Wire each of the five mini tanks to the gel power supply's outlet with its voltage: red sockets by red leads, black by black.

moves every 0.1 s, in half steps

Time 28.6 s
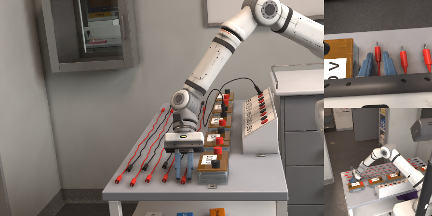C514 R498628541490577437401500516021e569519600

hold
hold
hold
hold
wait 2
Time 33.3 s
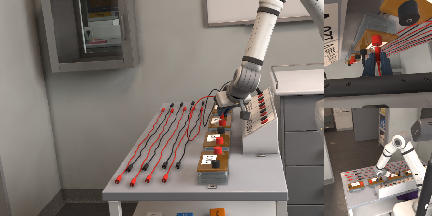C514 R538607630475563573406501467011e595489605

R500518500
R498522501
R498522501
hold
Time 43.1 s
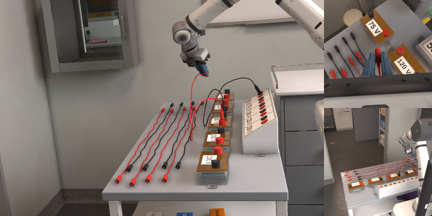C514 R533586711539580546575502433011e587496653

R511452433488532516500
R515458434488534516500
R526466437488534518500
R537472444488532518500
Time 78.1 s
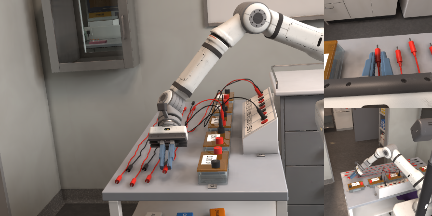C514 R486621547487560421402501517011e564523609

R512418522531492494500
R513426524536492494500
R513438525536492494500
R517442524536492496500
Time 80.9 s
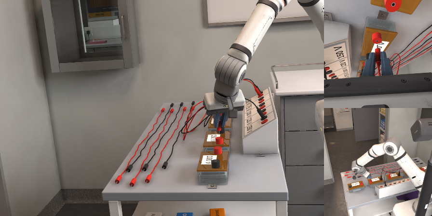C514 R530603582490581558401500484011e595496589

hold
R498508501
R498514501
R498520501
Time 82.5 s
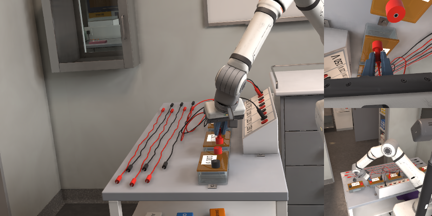C514 R530609582490581558401500484012e592499587

hold
hold
R500498500
hold
hold
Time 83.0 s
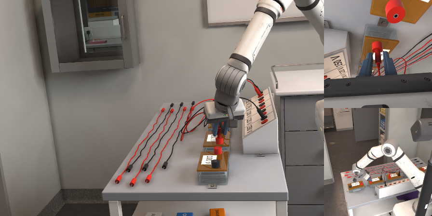C514 R529610582490581558401500484021e592499587

hold
R501478489500498500500
R504452482498496499500
R503424487493486498500
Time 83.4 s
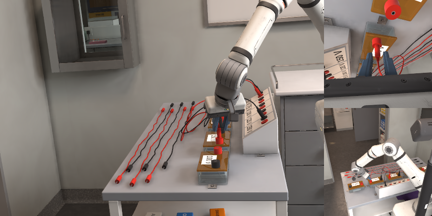C514 R530603580489582556402500482021e594497588

R500412500487476497500
R496414516484470496500
R495424526484468494500
R495438535483468492500
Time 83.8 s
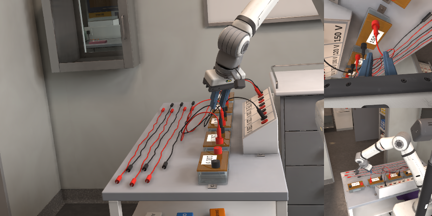C514 R529588582482587545407500463021e605485598

R496446538483468492500
R496456545483466490500
R495466549483466490500
R494474554485466490500
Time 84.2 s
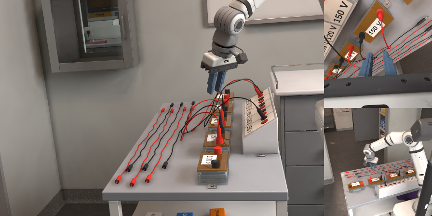C514 R528579591480593529418500442021e613478610

R495480557487466489500
R496488561486466487500
R497494565488466485500
R496496568488466485500
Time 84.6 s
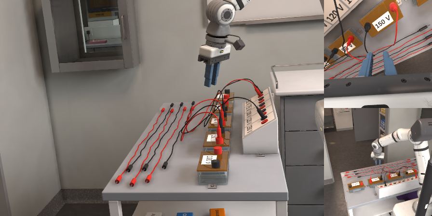C514 R527576606484598513437500422021e616476618

R496500569489466484500
R497504573489466484500
R497506573491466484500
R499504573491466484500
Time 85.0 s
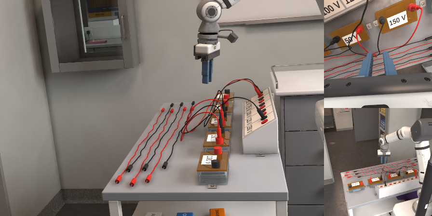C514 R526576621494600503457500410021e614476625

R499504573493466483500
R500504575495466483500
R498504575495466481500
R498504577497466480500
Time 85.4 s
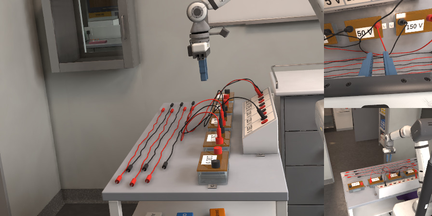C514 R525577636507600498481499402021e607479631

R498504577499466482500
R500504577499466482500
R500502577499468482500
R498502577501468481500
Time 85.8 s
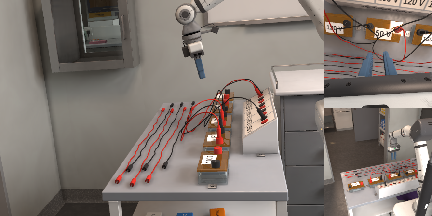C514 R525578652521598500504499400021e599484637

R499502579503466481500
R499504579505466482500
R499504579505466482500
R499502579505466482500
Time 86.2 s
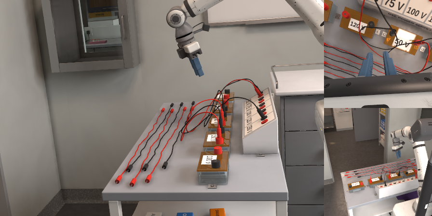C514 R524578669533594509529499404021e591490642

R497502582505466482500
R497502582508468483500
R495502582510468483500
R497504580512466482500
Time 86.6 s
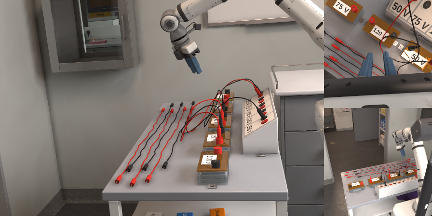C514 R523579686541589523550499414021e585496647

R495506580512466484500
R496510576512466484500
R495514574513466486500
R495520572513466486500
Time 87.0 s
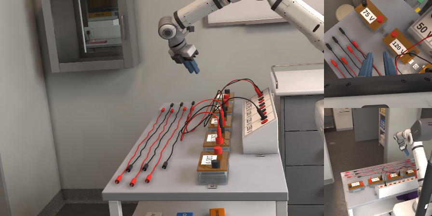C514 R522582702542581540570499429021e581501651

R494524568513466488500
R495532564516466489500
R494538560516466489500
R492544556516466489500
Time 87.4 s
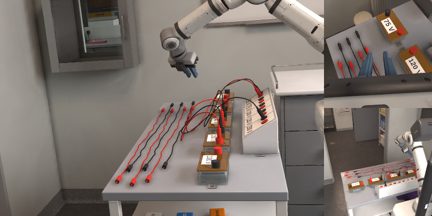C514 R520588715537573558585499448021e579504653

R494552554518466491500
R493560550519466493500
R494566545517466493500
R491578544517468495500
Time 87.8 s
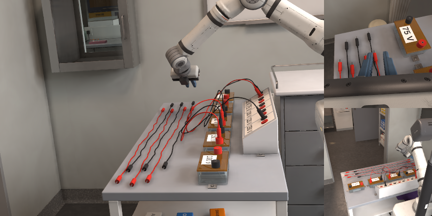C514 R519601725524563574595499470021e576509656

R492584538516470498500
R494578524512480497500
R499562513506490498500
R499534504
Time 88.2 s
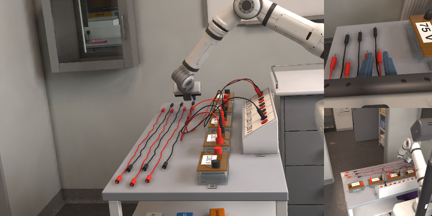C514 R518616730516557580598499482021e571517659

R500512500
hold
hold
R506512513
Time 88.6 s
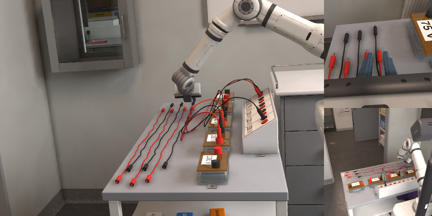C514 R518617730516557580598499482021e570517659

R508524523
R509536525500502500500
R505538517
R502534508
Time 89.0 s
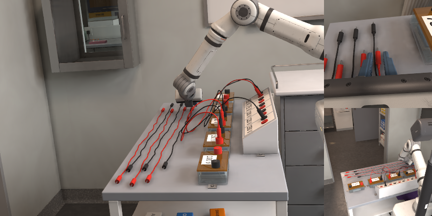C514 R519624734516557580598499481021e569522662

R501522504
R500512500
hold
hold
R502498499500500500479
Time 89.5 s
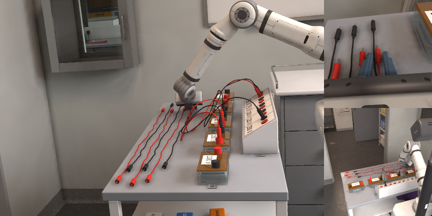C514 R519627734516557580598499481021e568524663

hold
hold
hold
hold
hold
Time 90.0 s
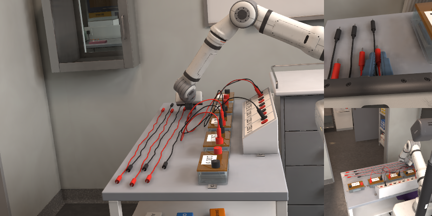C514 R519627734516557580598499481011e568524663

R499476496
R499450490498502501500
R504422476494508502500
R506408463490514503500
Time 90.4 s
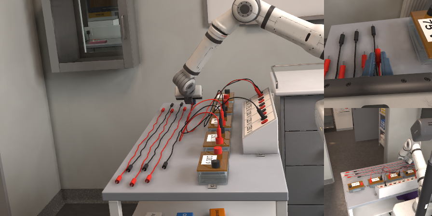C514 R519618732518559579598499479011e571518661

R508402452488518501500
R509404444484522502500
R509412433483524505500
R508420423481526505500
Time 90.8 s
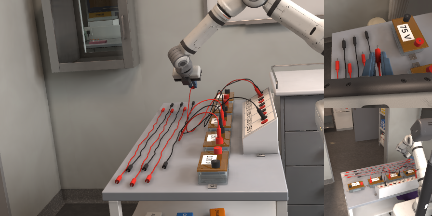C514 R521598721527567569594499465011e578506654

R508432409481528505500
R506444399481528507500
R503458391484526509500
R500470388484526509500
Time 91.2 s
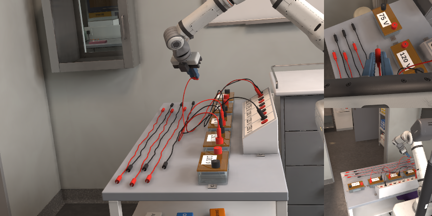C514 R523586701535577554585498448011e582498647

R500478386484526509500
R499482384484526509500
R499484382484526511500
R499484382484526511500
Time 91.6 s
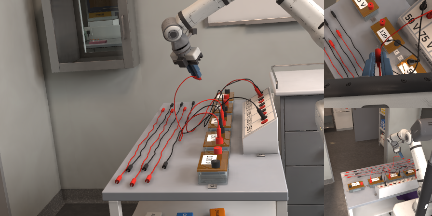C514 R523582677538584539575497434011e585494639

R497484383484526511500
R497484383487524512500
R499484382487526514500
R503484383487526514500
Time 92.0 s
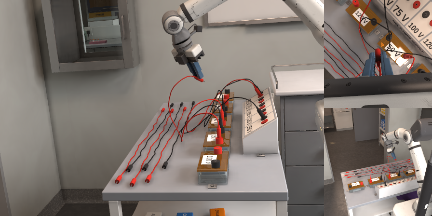C514 R523578652536590524563496422011e589491632

R513484387487526514500
R521484388488528516500
R535484391488528516500
R546486396488528518500
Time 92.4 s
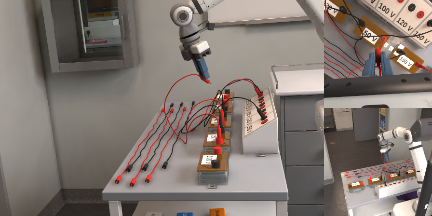C514 R527575629529595510547495412011e597484626

R559488405488528518500
R569488413490528517500
R577490419492526517500
R581492424492526517500
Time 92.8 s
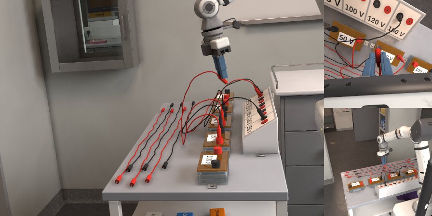C514 R541572610517599499530494405011e615476623

R581496426494526516500
R580504428495528518500
R573524432495528520500
R565544441495528520500
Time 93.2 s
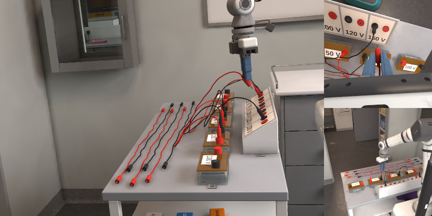C514 R558574596503600493512493401011e635470623

R538572458496526518500
R515590477498522515500
R498588492498514509500
R493566498
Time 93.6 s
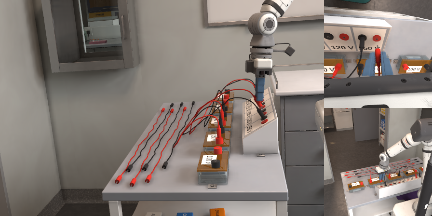C514 R563590590491599492497492400011e634471621

R496534501
R498512501
hold
hold
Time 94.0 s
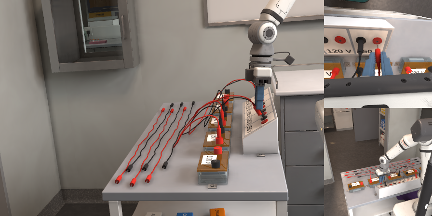C514 R562595590491599492497492400011e630472620

R502506499
R506512500
R510516499
R510516497
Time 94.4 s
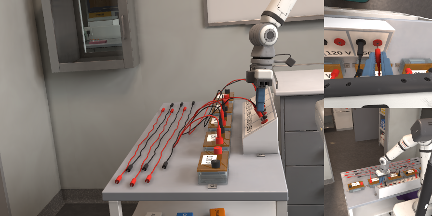C514 R563597590491599492497492400011e629472619

R510516497
R508514498
R510514499500500500500
R510514499
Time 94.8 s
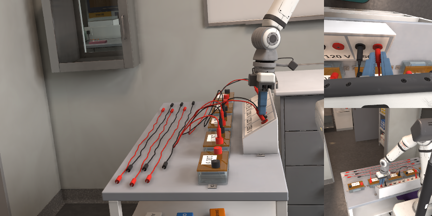C514 R565599589490599492497492400011e628472619

R512518499
R512520499
R510516499
hold
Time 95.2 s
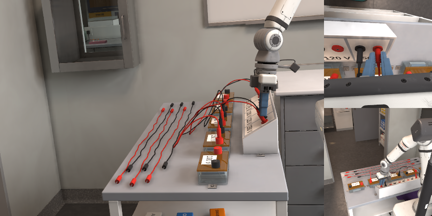C514 R565600589488599492497491400011e628472618

hold
R506510500
R504504501501500496510
hold
hold
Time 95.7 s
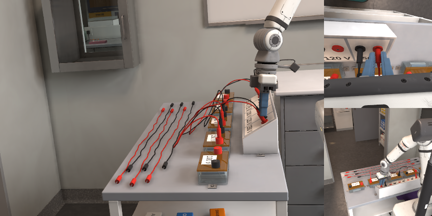C514 R566601589489599492497492400016e628472618

R500500500
hold
hold
hold
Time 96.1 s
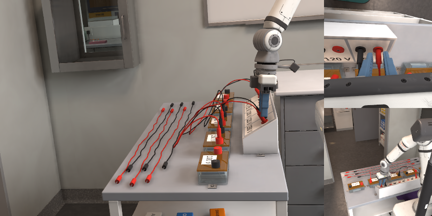C514 R566601590490599492497492400021e628472618

R502476501
R502448508499498498500
R501422525499494496500
R496412545500488492500
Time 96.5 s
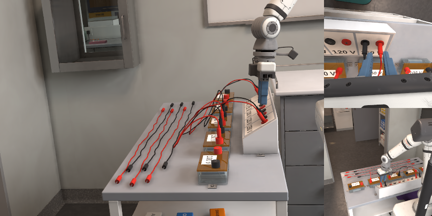C514 R566589593492599491500491400021e635470622

R489418565502482485500
R483434583504478482500
R477456598503476481500
R473474607505474480500
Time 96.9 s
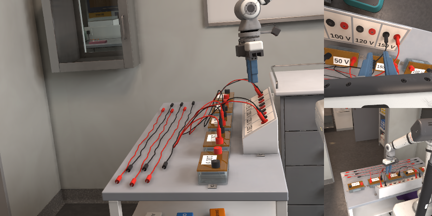C514 R562576610506600492514492401021e639470626

R472488611507474479500
R473496613507474481500
R471502614507474481500
R471506616509476481500
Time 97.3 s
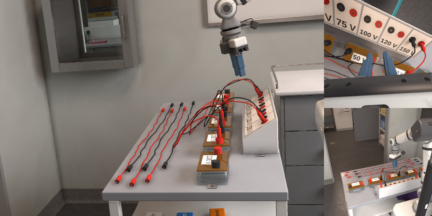C514 R556575633520598499531492405021e627472629

R471508616510476483500
R471508616510474483500
R471506616510474485500
R470508616512476484500
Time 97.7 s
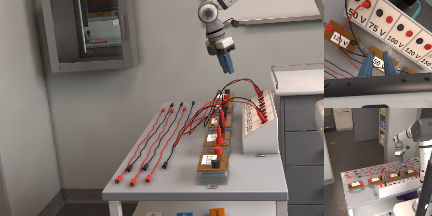C514 R550576654529595508545493411021e614476635

R470508616512476484500
R470506616514476484500
R470506616515474486500
R470506616515474486500
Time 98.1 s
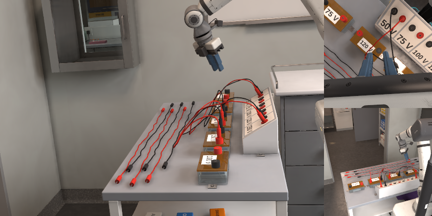C514 R543577680538590523561495421021e603482642

R470506616515476486500
R468506617515476486500
R466506617515474488500
R468508619516474489500
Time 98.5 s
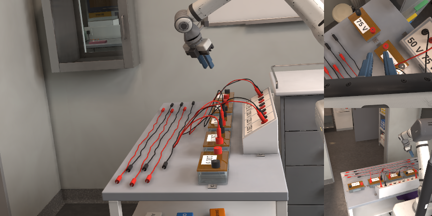C514 R536578704541583538573495432021e593490650

R468510617518474489500
R466516617518474489500
R465526613518474489500
R466538611520472490500
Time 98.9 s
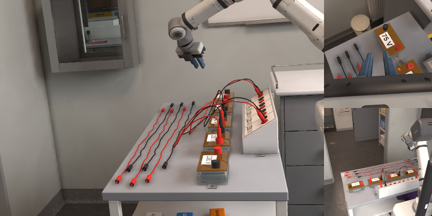C514 R530580725539576552582496443021e585500658

R468554602521472492500
R470568593521472492500
R472582580521474492500
R475592569519476495500
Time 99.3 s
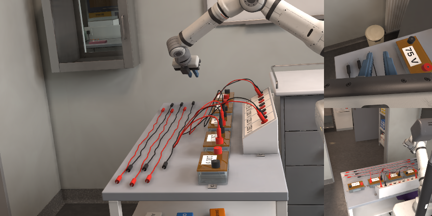C514 R524593745533565568591498459021e578511666

R480600555515478496500
R484600546514480496500
R489590530
R493570512504494501500
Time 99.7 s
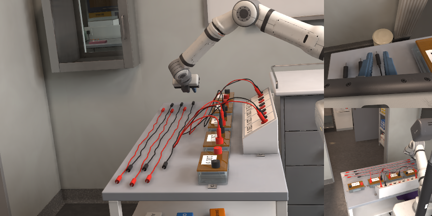C514 R521614755525558578595498470021e572524672

R497540503
hold
hold
hold
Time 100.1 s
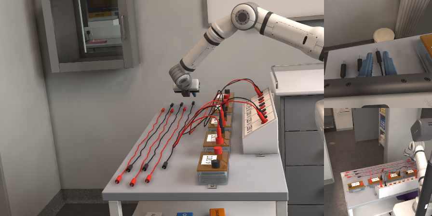C514 R520617755524557578596499471021e571527672

R503512510500488500500
R507526519500480500500
R510536520500480500500
R506540515500486500500
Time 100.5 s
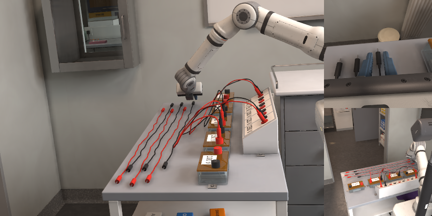C514 R522623758515557581598499482021e572527674

R502534508500492500500
R501524504
R500512500
hold
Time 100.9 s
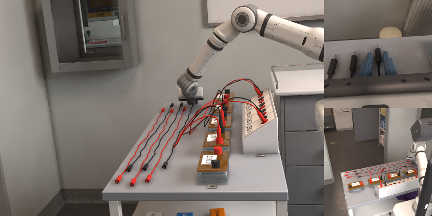C514 R522627759513557581599499485021e572529676

hold
R502498499500500500479
hold
hold
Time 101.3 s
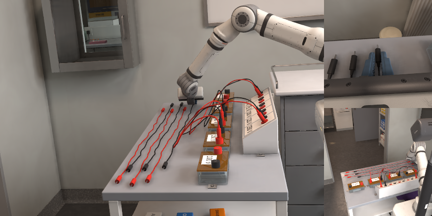C514 R522627759513557581599499485012e572529676

R500500500
hold
hold
R499478496498500501500
R500452492496502501500
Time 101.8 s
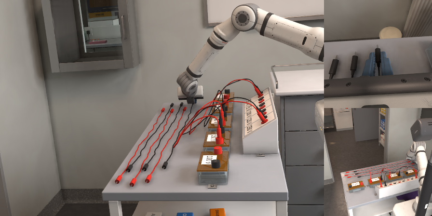C514 R521624758513558580599499484011e572528676

R501424481488506503500
R505414472478510504500
R504412468471514506500
R505420465467516509500
